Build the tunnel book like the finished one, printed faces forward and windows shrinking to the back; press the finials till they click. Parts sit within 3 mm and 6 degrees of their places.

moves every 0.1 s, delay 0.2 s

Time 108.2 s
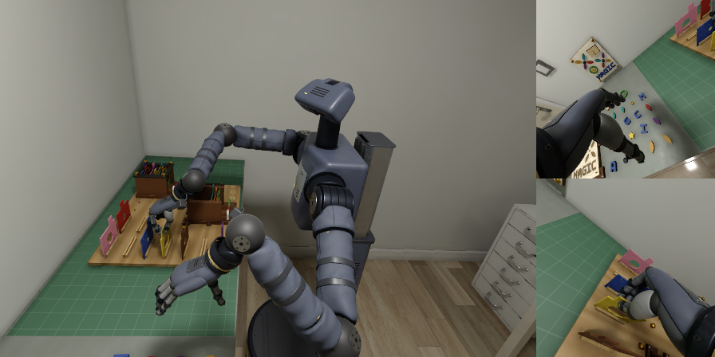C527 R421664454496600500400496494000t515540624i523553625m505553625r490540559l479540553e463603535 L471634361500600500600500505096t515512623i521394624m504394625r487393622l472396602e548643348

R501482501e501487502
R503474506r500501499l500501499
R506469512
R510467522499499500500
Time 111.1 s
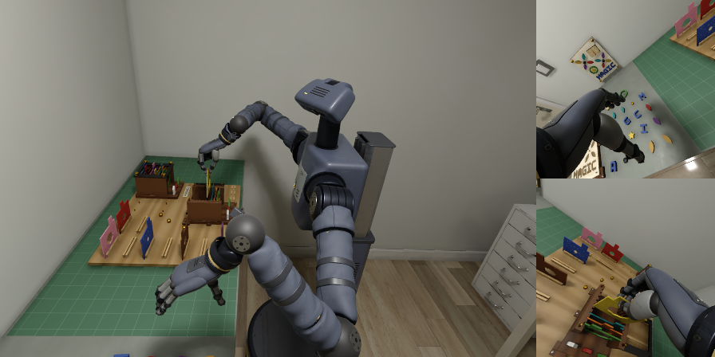C527 R449634516493600493400493495000t515540624i523553625m505553625r490543556l478542551e496593600 L471634361500600500600500505096t515512623i521394624m504394625r487393622l472396602e548643348

R500504501
R500505500
R500505500
R500504501
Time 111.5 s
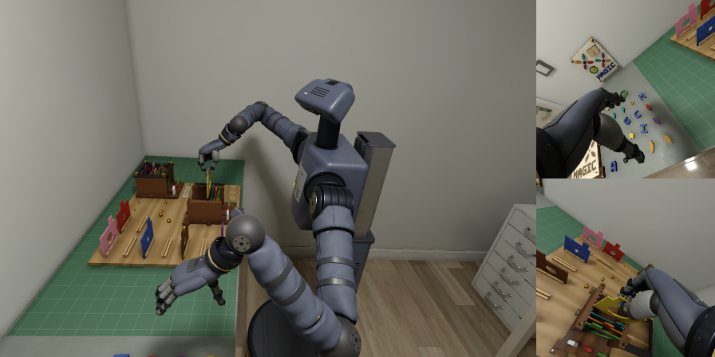C527 R449635516494600493400494494000t515540624i523553625m505553625r490543556l478542551e496594600 L471634361500600500600500505096t515512623i521394624m504394625r487393622l472396602e548643348

R500504503
R500504502501500500500
R500505500502500500500
R500505498502500500500
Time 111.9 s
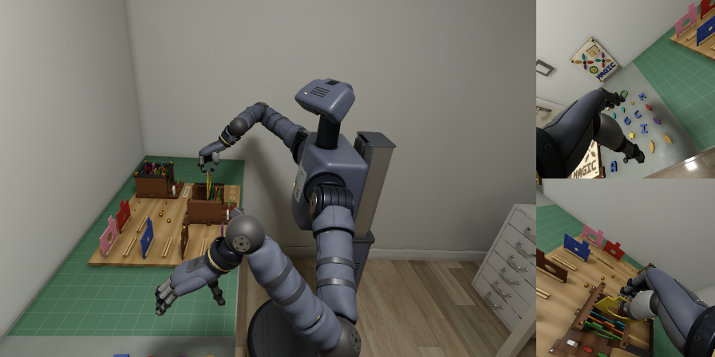C527 R449637517494600493400494494000t515540624i523553625m505553625r490543556l478542551e497595600 L471634361500600500600500505096t515512623i521394624m504394625r487393622l472396602e548643348

hold
hold
hold
R501508497503500501500
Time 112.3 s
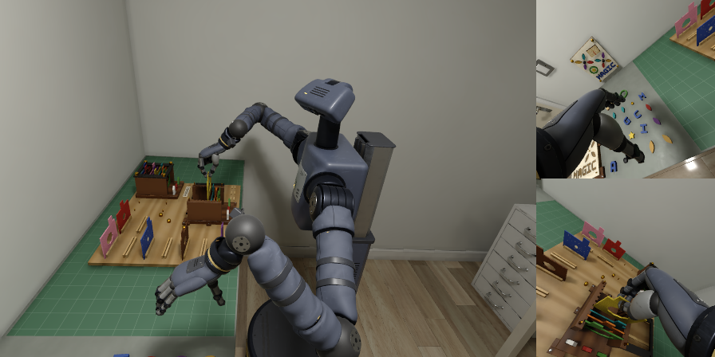C527 R449638516494600495400494494000t515540624i523553625m505553625r490543556l478542551e495595599 L471634361500600500600500506096t515512623i521394624m504394625r487393622l472396602e548643348

R501518494505500501500
R501529494504500500500
R500536497e492512495
R500534500501500500500e495511497
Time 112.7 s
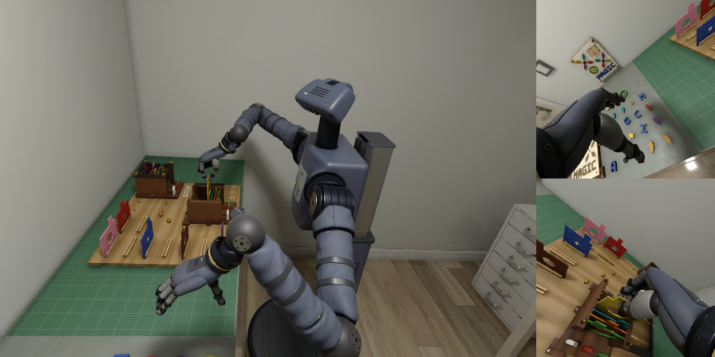C527 R449644515493600500400493494000t515540624i523553625m505553625r490543556l478542551e492596597 L471634361500600500600500506096t515512623i521394624m504394625r487393622l472396602e548643348

R501528501
R501519500
R500511499t501512496i499493498m500494497
Rt500504499i500498499m500498499
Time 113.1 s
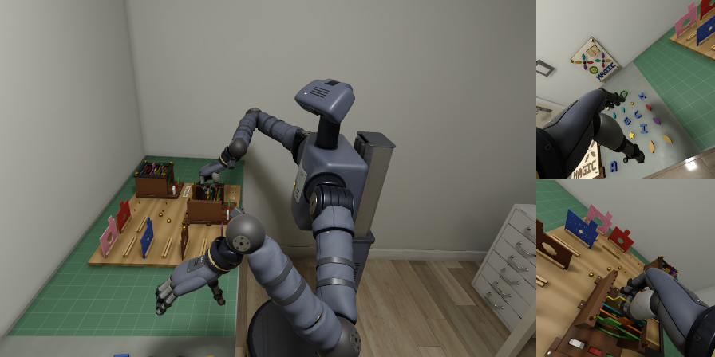C527 R450658515494600501400494494000t515540624i523553625m505553625r490543556l478542551e490601596 L471634361500600500600500505096t515512623i521394624m504394625r487393622l472396602e548644348

Rt500499500i500501500m500501500
Rt500498500i500502500m500502500
R500500501t500497500i500503500m500503500
Rt500496500i500504500m500504500
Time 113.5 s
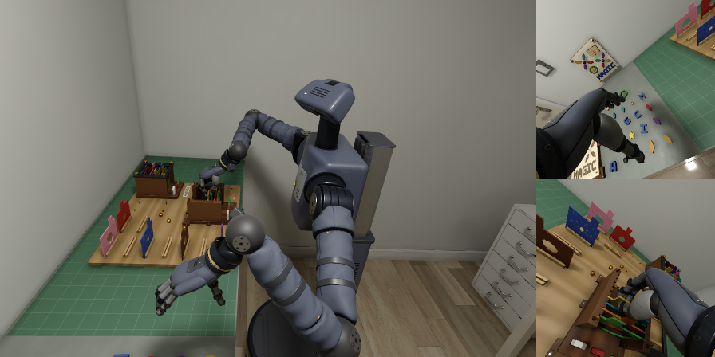C527 R449659514494600501400494494001t514538624i524554625m505554625r490543556l478542551e489603595 L471634361500600500600500506096t515512623i521394624m504394625r487393622l472396602e548643348

Rt500495500i500507500m500506500r500498504l500499504
Rr500499504l500499503
Rm501503500r500498507l501498506
Rr500500504l500499503
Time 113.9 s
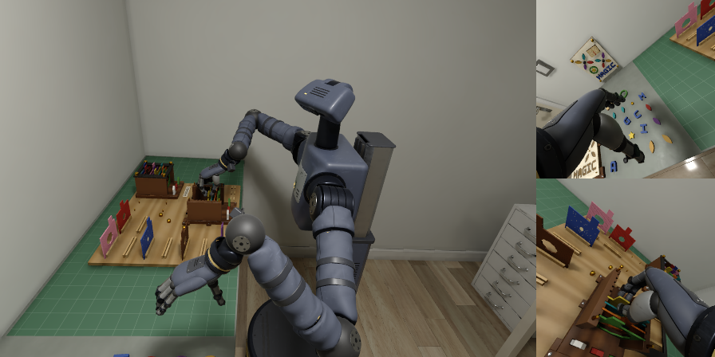C527 R449659515494600501400494494011t514534624i524559625m505559625r490542558l478541553e489603595 L471634361500600500600500505096t515512623i521394624m504394625r487393622l472396602e548643348

Rm501501500r500500503l500500503
Rr500500502l500500502
Rr500500502
Rr500500502
Rl501500501
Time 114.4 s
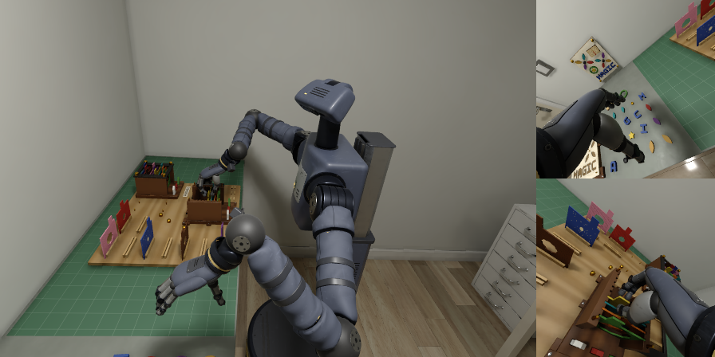C527 R449659515494600501400494494014t514532624i524562625m506562625r490541564l478540558e489603595 L471634361500600500600500505096t515512623i521394624m504394625r487393622l472396602e548643348

R500498500r500499501
R500490500
R501481499r500499501
R503475494
R505473487
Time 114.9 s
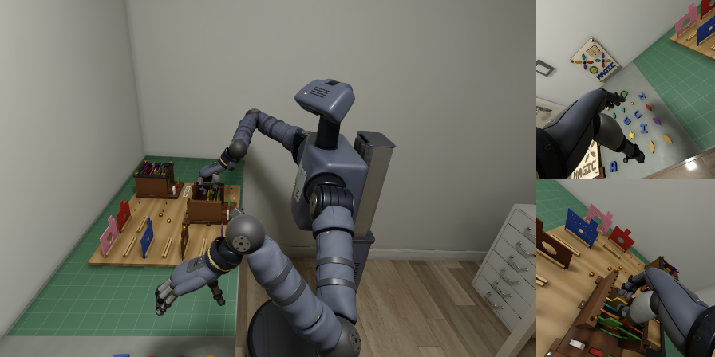C527 R449656514494600501400494494014t514532624i524562625m506562625r490540566l479540559e490602596 L471634361500600500600500506096t515512623i521394624m504394625r487393622l472396602e548643348

R509481478
R513492468e475487471
R516501460500500499500e469490460
R518506455e466496452
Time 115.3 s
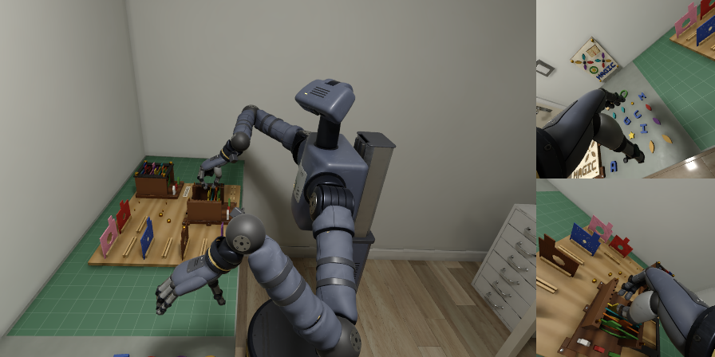C527 R453647507494600501400494494014t514532624i524562625m506562625r490540566l479540559e486597591 L471634361500600500600500506096t515512623i521394624m504394625r487393622l472396602e548643348

R519508453499500499500e469499447
R520509453e473500444
R520509454e478502441
R519508455e483503442
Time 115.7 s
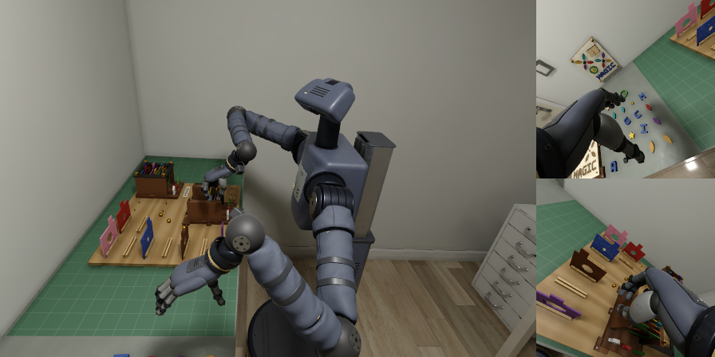C527 R461650487495600501400495494014t515532624i524562625m506562625r490540566l479540559e472594571 L471634361500600500600500506096t515512623i521394624m504394625r487393622l472396602e548643348

R517507459499500499500
R514507466
R509510479
R504512491
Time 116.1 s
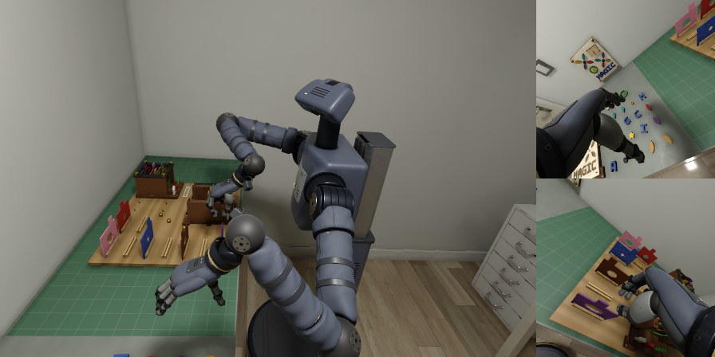C527 R469653468496600500400496494014t515532624i524562625m506562625r490540566l479540559e464595546 L471634360500600500600500506096t515512623i521394624m504394625r487393622l472396602e548643348

R501508498
hold
hold
hold
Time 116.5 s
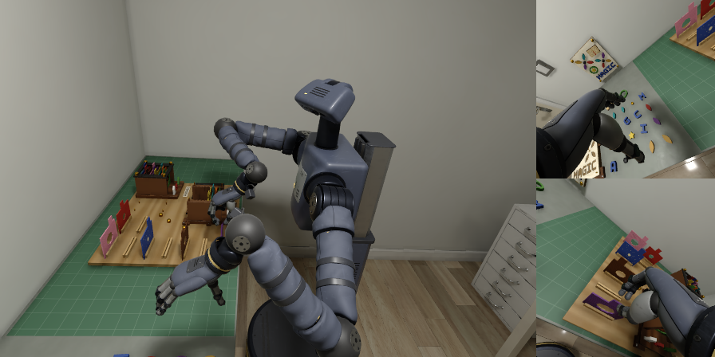C527 R470657464496600500400496494014t515532624i524562625m506562625r490540566l479540559e463598538 L471634361500600500600500505096t515512623i521394624m504394625r487393622l472396602e548643348

R500500500
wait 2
R500507501t501503500i500498500m500499500
R499514501t501508498i499496499m500496499r500500498l500500499
R499515500t501503499i500498499m500498499r500501500l500499500
R500513500t501507498i499496499m500496499r500501498l500500499
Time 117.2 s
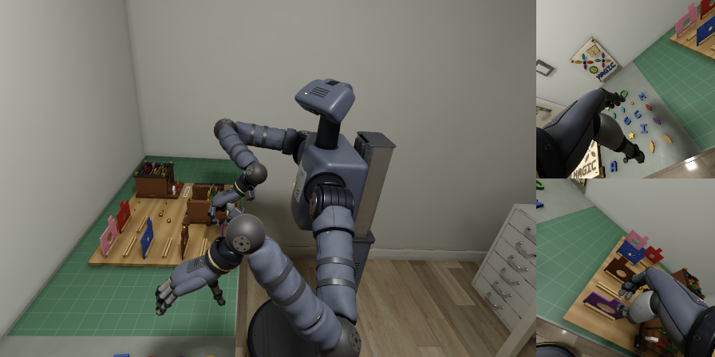C527 R470659464496600500400496494012t515534624i524561625m506561625r490540566l479540559e463599538 L471634361500600500600500506096t515512623i521394624m504394625r487393622l472396602e548643348

R501507500t500501501i500497501m500496501r500500501l500500501
Rt499500501i500498501m500497501
R500500500t499500502i501497501m500496501
Rt500503501i500495500m500495500
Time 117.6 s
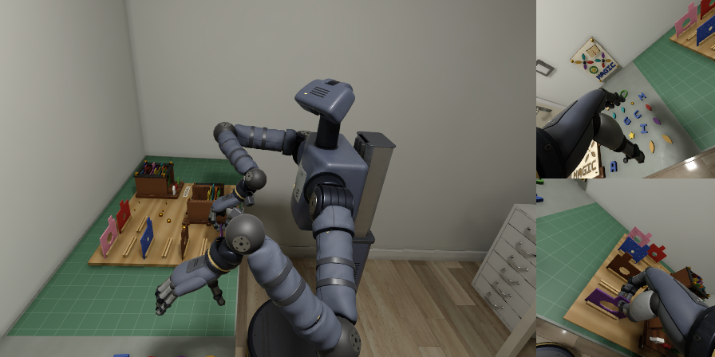C527 R470664464496600500400496494002t516539623i523557625m506557625r490540565l478539559e463602538 L471634361500600500600500505096t515512623i521394624m504394625r487393622l472396602e548643348

Rt500504500i500494500m500495500
Rt500504498i499497499m500498499
Rt501511495i499496497m499496497r500500498l501500498
Rt502518492i498494496m499494495r500500497
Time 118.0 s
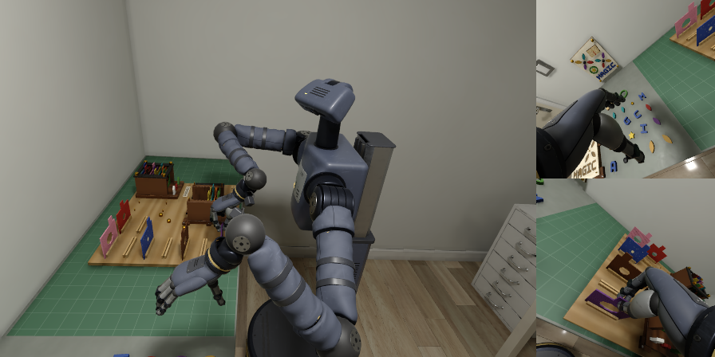C527 R470664464496600500400496494000t515538625i524553626m507553626r490540566l478539560e463602538 L471634361500600500600500505096t515512623i521394624m504394625r487393622l472396602e548643348

R500498500t502518493i498493497m499493496l501500497
R500490501t502516494i498492497r500500497e501490501
R500480502r500500497l501500498
R498473507r500500497l501501498
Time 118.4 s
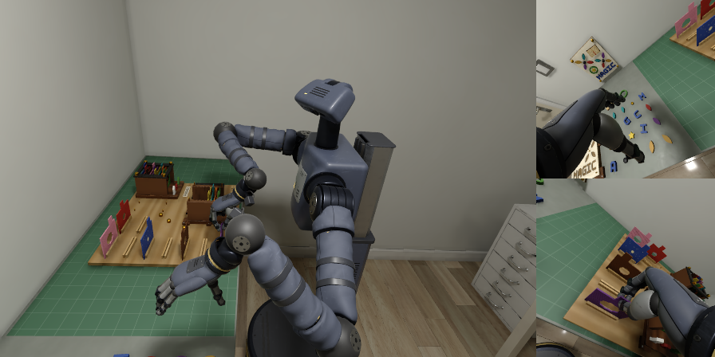C527 R470663464496600500400496494000t515541624i523554625m506554625r490540563l479539557e463602538 L471634361500600500600500505096t515512623i521394624m504394625r487393622l472396602e548643348

R494469514r500500497l500500498
R489467524501500500500l500500498
R486466533r500501497l500500498
R485465537501500501500
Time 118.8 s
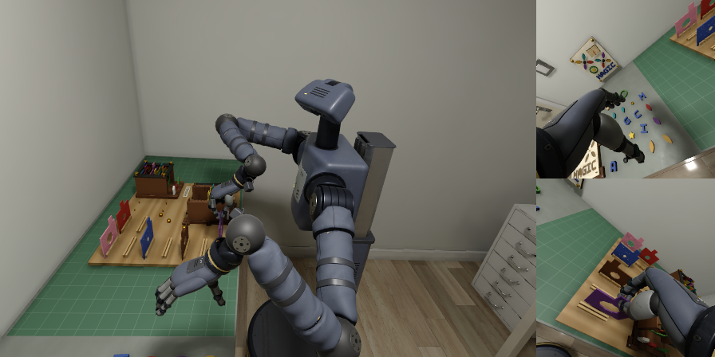C527 R468651469496600500400496494000t515540624i524554625m506554625r490540560l479540554e464595543 L471634360500600500600500506096t515512623i521394624m504394625r487393622l472396602e548643348

R485466537502500501500e517482544
R484473537r500501498l500501499e520486543
R483481538502500500500
R482485542502500501500
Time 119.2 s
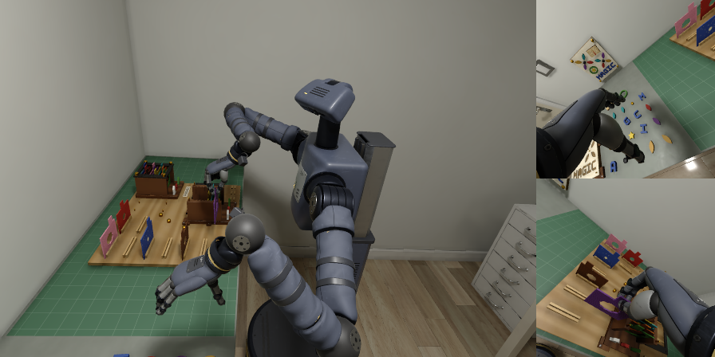C527 R461636485494600502400495494000t515540624i524554625m506554625r490541558l479540553e470588562 L471634361500600500600500505096t515512623i521394624m504394625r487393622l472396602e548643348

R480487545502501501500r499501499l500501499
R480490546
R481493544501500501500
R484502537502500501500
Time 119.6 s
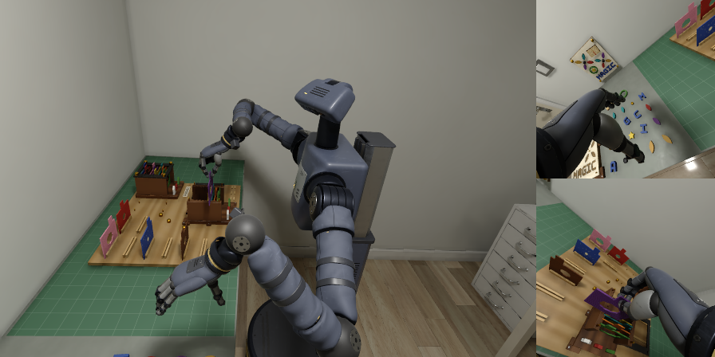C527 R453630504494600504400494494000t515541624i524553625m506554625r490542556l478541551e480588582 L471634361500600500600500505096t515512623i521394624m504394625r487393622l472396602e548643348

R488510529e520509521
R492515518
R496514509501500501500
R499510503
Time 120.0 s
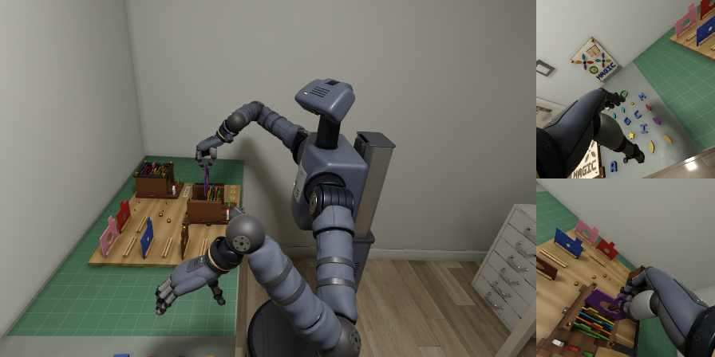C527 R446631519493600506400493494000t515541624i524554625m506554625r490542556l478542551e491593595 L471634361500600500600500505096t515512623i521394624m504394625r487393622l472396602e548643348

R500504501
hold
hold
hold
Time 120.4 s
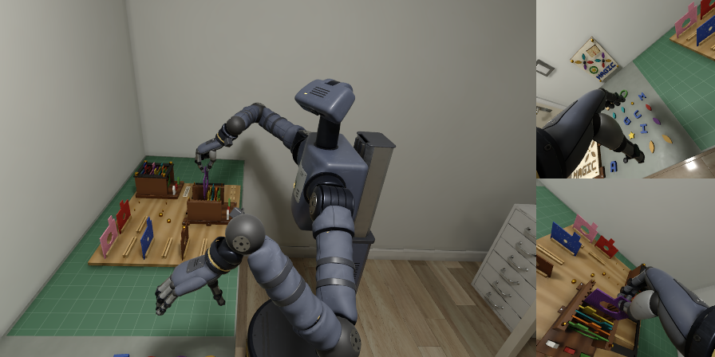C527 R446635520492599507400493494000t515541624i524553625m506554625r490542556l478542551e493595598 L471634361500600500600500506096t515512623i521394624m504394625r487393622l472396602e548643348

R500501500
R500503499500499501500
R501505499501499501500
R501505500
R500505500
R500504498
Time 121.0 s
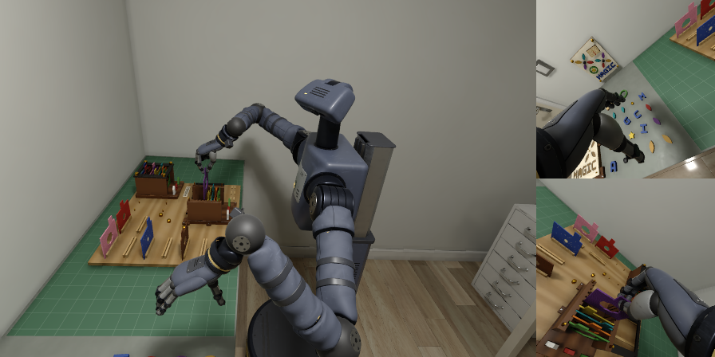C527 R446636520491599507401492493000t515541624i524553625m506554625r490542556l478542551e493596598 L471634361500600500600500505096t515512623i521394624m504394625r487393622l472396602e548643348

R501504498t501515494r500501500
R501504500499499500500
R500504502498499500500
R500503502498500500500
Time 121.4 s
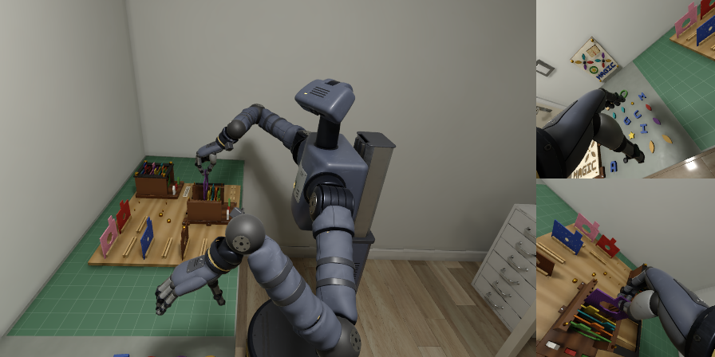C527 R446638519491599508401492493000t515540624i524553625m506554625r490542556l478542551e492596597 L471634361500600500600500506096t515512623i521394624m504394625r487393622l472396602e548643348

hold
hold
hold
R499508503498500500500
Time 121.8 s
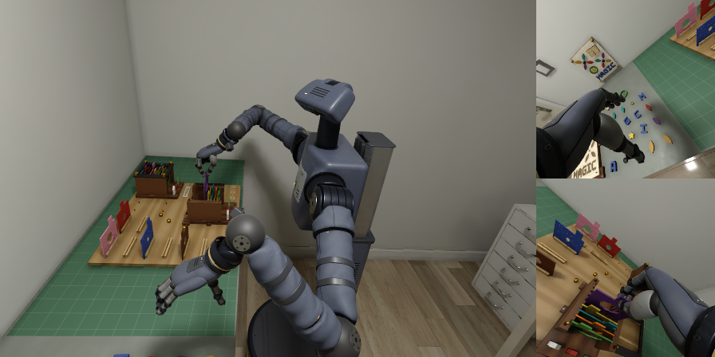C527 R446639520491599505401492493000t515540624i524553625m506554625r490543556l478542551e493598598 L471634361500600500600500505096t515512623i521394624m504394625r487393622l472396602e548643348

R499518506496501500500
R500529505496501499500
R500535503
R500534501e501512502
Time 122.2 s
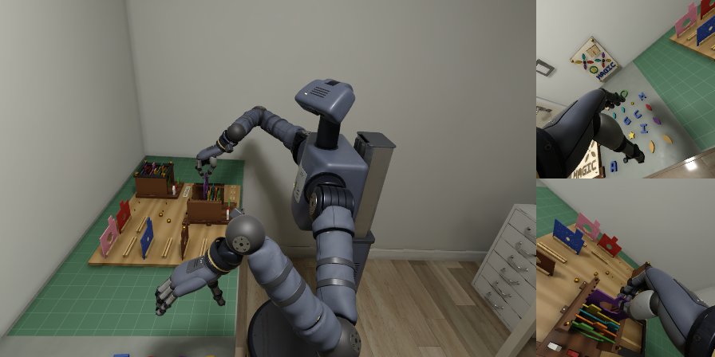C527 R446643521492600503401492494000t515541624i524553625m506554625r490543556l478542551e495600600 L471634360500600500600500505096t515512623i521394624m504394625r487393622l472396602e548643348

R500528500
R500519499
R500511500t501511496i499494498m500494497
R500504500t500504499i500498499m500498499
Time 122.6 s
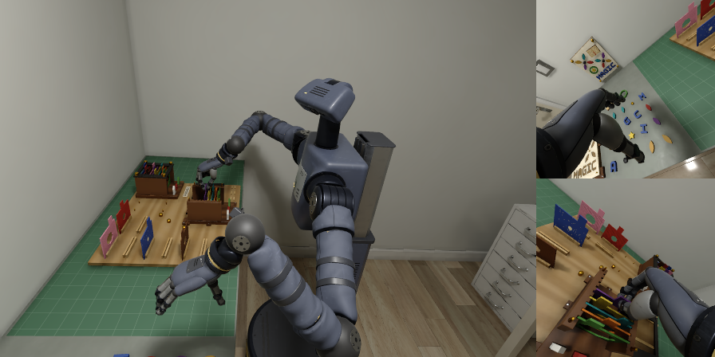C527 R446657522492600501400492494000t515541624i524553625m506554625r490543556l478542551e496606601 L471634361500600500600500506096t515512623i521394624m504394625r487393622l472396602e548643348

Rt500499500i500501500m500501500
Rt500498500i500502500m500502500
Rt500497500i500503500m500503500
Rt500496500i500504500m500504500
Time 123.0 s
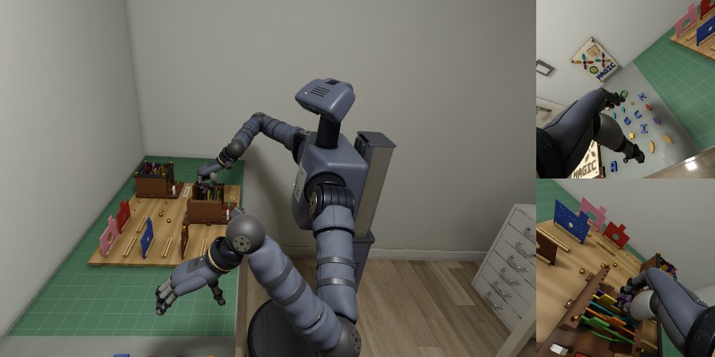C527 R446660522492600501400492494000t514539624i524554625m506554625r490543556l478542551e496607601 L471634361500600500600500505096t515512623i521394624m504394625r487393622l472396602e548643348

Rt500495500i500506500m500506500r500498504l501498502
Rr500499504l501497503
Rt501497500r500498507l501498505
hold
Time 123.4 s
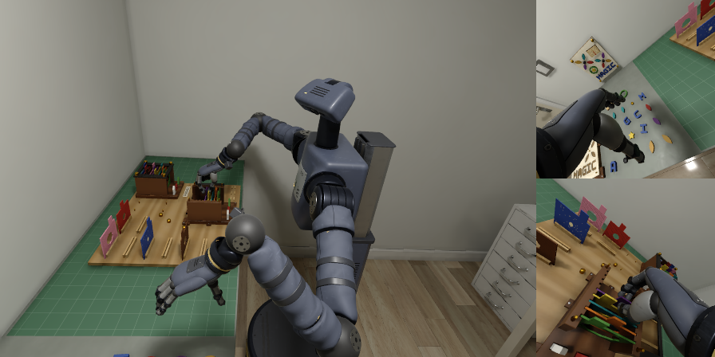C527 R446660522492600501400492494008t514535624i524559625m506559625r490542557l478541551e496607601 L471634361500600500600500505096t515512623i521394624m504394625r487393622l472396602e548643348

Rr500500504l500500503
Rr500500502
Rr500500502l500500502
hold
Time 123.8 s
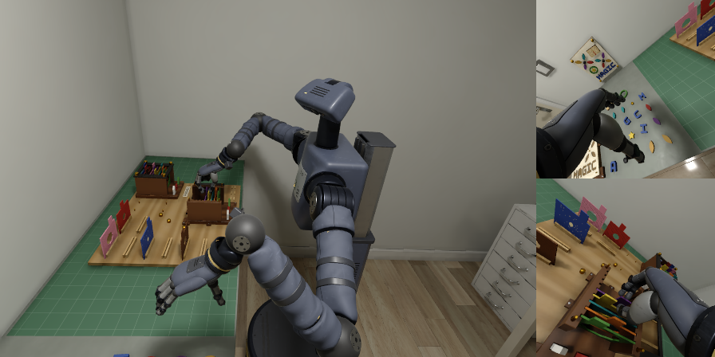C527 R446660522492600501400492494014t515532624i524561625m506562625r490541564l478539557e496607601 L471634361500600500600500506096t515512623i521394624m504394625r487393622l472396602e548643348

Rl501500502
R500498500r500500501
R500490500
R499481500
R494474496
R488472491499500500500
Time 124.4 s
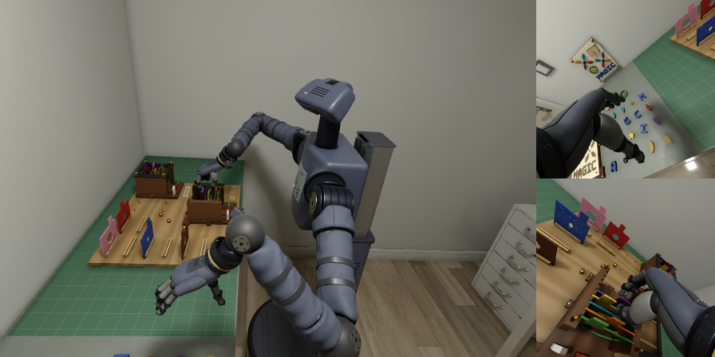C527 R446658521492600501400492494014t515532624i524561625m506562625r490541566l479539559e496607601 L471634361500600500600500505096t515512623i521394624m504394625r487393622l472396602e548643348

R478481484498500500500e484489487
R470492479498500499500
R463500474497500499500
R458503470497500500500
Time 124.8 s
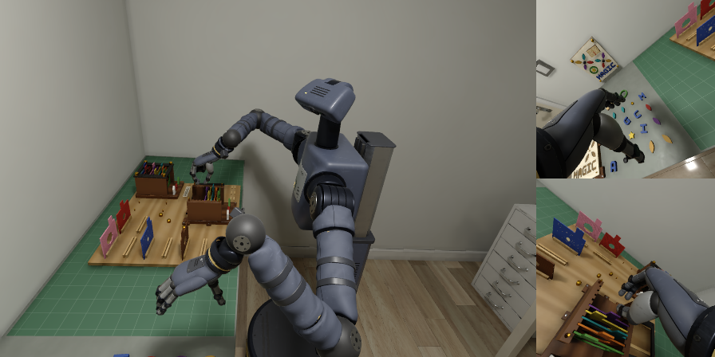C527 R440648518492600499400492494014t515532624i524561625m506562625r490541566l479539559e492602598 L471634361500600500600500505096t515512623i521394624m504394625r487393622l472396602e548643348

R457505469497500500500
R457505469497500500500e475501467
R457504469497500500500
R457504469497500500500
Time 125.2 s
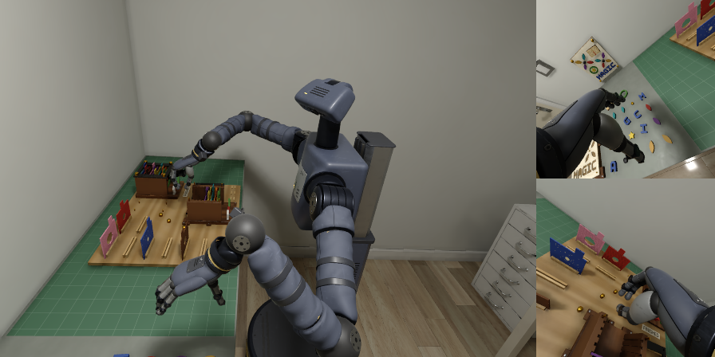C527 R423649505494600495400494494014t515532624i524561625m506562625r490541566l479539559e480603585 L471634361500600500600500506096t515512623i521394624m504394625r487393622l472396602e548643348

R457505470496500500500
R457505470496500500500
R456504469497500500500e484503456
R456505469497500500500
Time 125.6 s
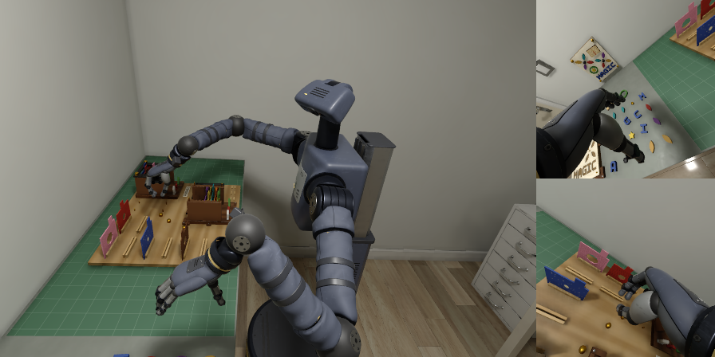C527 R404651491496599491400495495014t515532624i524561625m506562625r490541566l479539559e470604568 L471634361500600500600500506096t515512623i521394624m504394625r487393622l472396602e548643348

R457505469497500501500
R458505470497500501500
R462504474497501501500
R469505479497501500500
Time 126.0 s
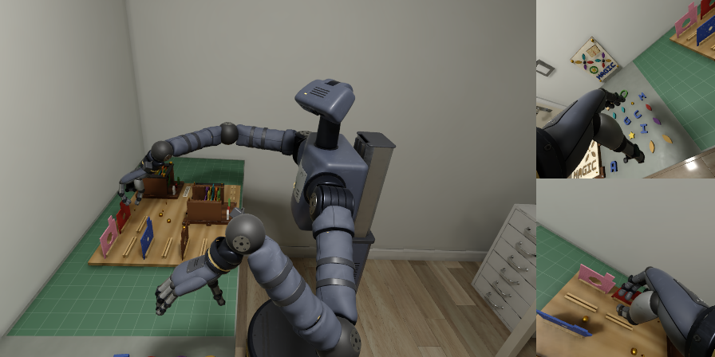C527 R385653477497599486400496494014t515532624i524561625m506562625r490541566l479539559e464607547 L471634361500600500600500506096t515512623i521394624m504394625r487393622l472396602e548643348

R480509486
R490512493
R496509499
R498504501
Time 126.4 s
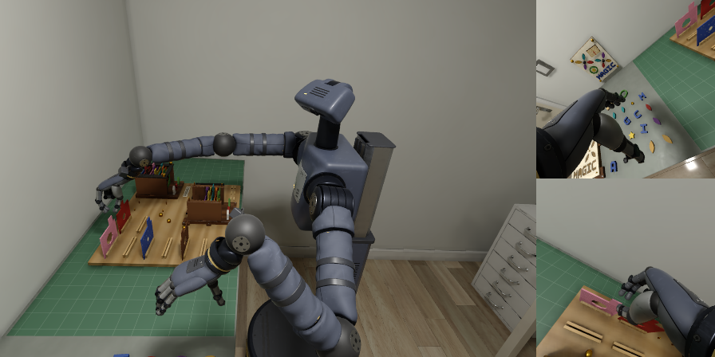C527 R372655467498598482400497495014t515532624i524561625m506562625r490541566l479539559e464610524 L471634360500600500600500506096t515512623i521394624m504394625r487393622l472396602e548643348

hold
hold
hold
hold
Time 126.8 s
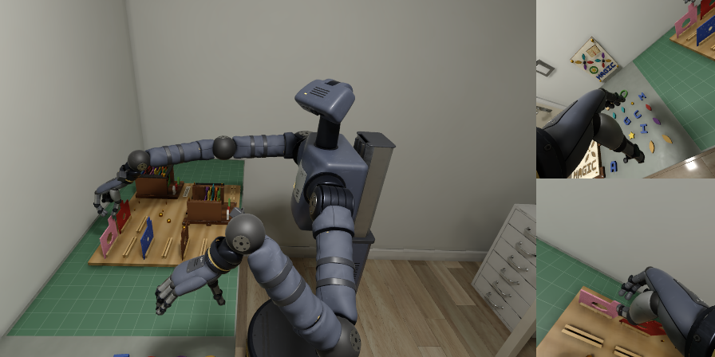C527 R371658467497598482400496495014t515532624i524561625m506562625r490541566l479539559e464611521 L471634361500600500600500505096t515512623i521394624m504394625r487393622l472396602e548643348

hold
R501506500i500499500
R501512499500499501500t500506499i499497499m500497499r500500499l500500499
R501514499t500501500i500499500m500499500r500499500l500501500
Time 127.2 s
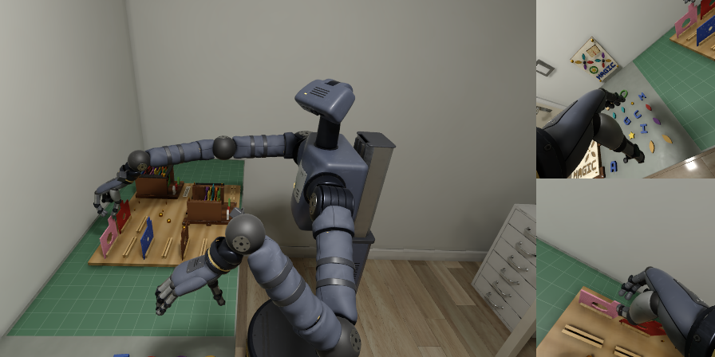C527 R371658466497598483400496495014t515532624i524561625m506562625r490541566l479539559e464611521 L471634361500600500600500506096t515512623i521394624m504394625r487393622l472396602e548643348

R501512500t500506498i499497499m500497499r500500498l500500499
R500506500t500502501i500497501m500496501r500500501l500500501
Rt500501501
Rt500500502i501497501m500496501r500500501
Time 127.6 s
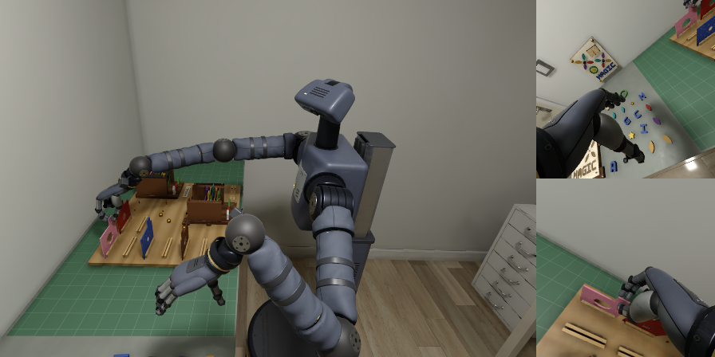C527 R371663466496598483400495494007t515537623i523559625m506559624r490540565l479539559e464614522 L471634361500600500600500505096t515512623i521394624m504394625r487393622l472396602e548643348

Rt500503501i500494500m500495500
Rt500505500i500494500m500494500
Rt500505499i500496499m500498499
Rt500508497i499496498m499497498r500500499l500500499
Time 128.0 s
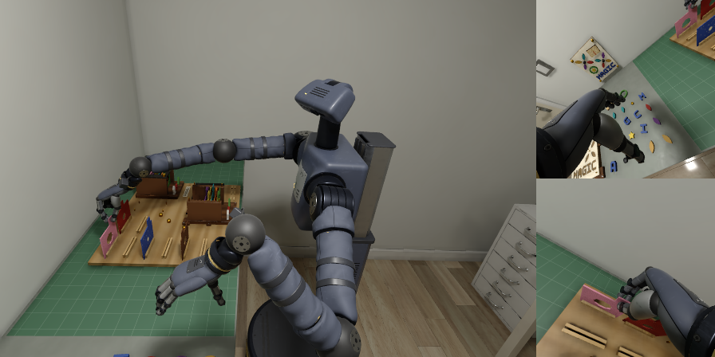C527 R371663466496598483400495494001t515538625i524554626m506554626r490540566l479539560e464614521 L471634361500600500600500506096t515512623i521394624m504394625r487393622l472396602e548643348

Rt501515494i498494496m499495496r500500497l501500497
R500499501t502520492i498494496m499493496
R500491501i498493496r500500497l501501497
R501481501i498491496m500492496r500500497l501500497
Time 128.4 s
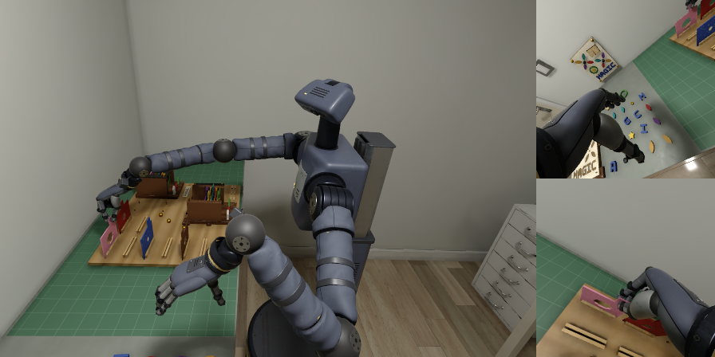C527 R371663466496598483400495494000t515539624i523552626m506553625r490540564l479539558e464614521 L471634361500600500600500506096t515512623i521394624m504394625r487393622l472396602e548643348

R506473504r500500497l500500498e496483516
R511470509r500500497l500500498
R520472518
R528474524501500500500r500501497l500501498
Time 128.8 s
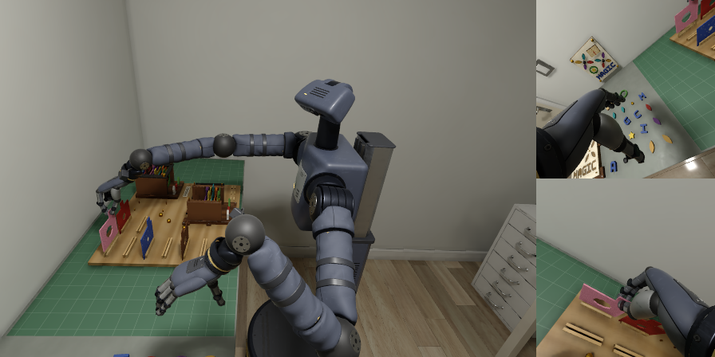C527 R373655467496598483400495494000t515540624i524553625m507553625r490540561l479539555e463610525 L471634360500600500600500505096t515512623i521394624m504394625r487393622l472396602e548644348

R532475529
R534474529501500500500
R535473529r500501498l500501498
R534474528
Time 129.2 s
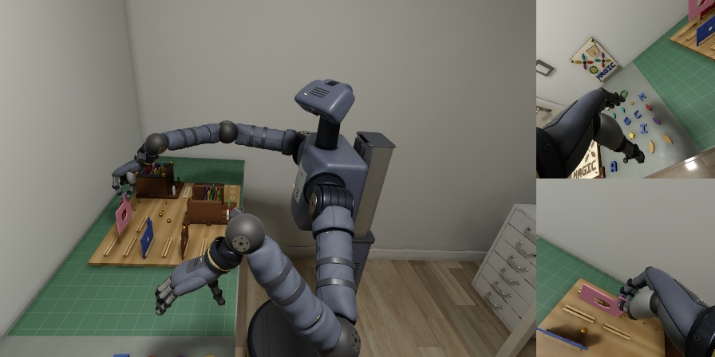C527 R385643478495599484400494495000t515540624i524553625m507553625r490541558l479540553e464604546 L471634361500600500600500505096t515512623i521394624m504394625r487393622l472396602e548644348

R532478527501500500500e514486537
R531484527r499501499
R534490529501500499500
R537496532501500499500
